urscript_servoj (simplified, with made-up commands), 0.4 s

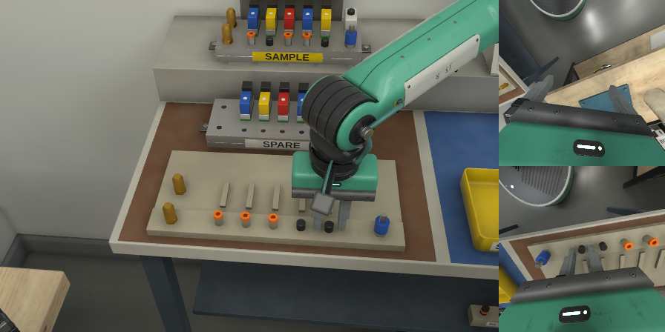R joints 81 44 -97 119 -102 82 -49, 477 -162 21, 0 0 -100, 82 58 0, 25. L joints 71 58 -51 117 -89 115 -124, 497 316 220, 0 0 -100, 0 100 0, 110. Torso joints 672. Base. Camera 226 255 636, 49 -50 -72, -75 -66 -5
right: servoj([1.4136, 0.7655, -1.6921, 2.0757, -1.7842, 1.4288, -0.8550])
right: rq_move(198)
left: servoj([1.2323, 1.0133, -0.8859, 2.0407, -1.5554, 1.9995, -2.1722])
left: rq_move(0)
set_torso([0.672])
set_base([0.000, 0.000, 0.0000])

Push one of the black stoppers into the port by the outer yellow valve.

right: servoj([1.4010, 0.7616, -1.6981, 2.0698, -1.7997, 1.4190, -0.8539])
set_base([0.000, 0.000, -0.0001])
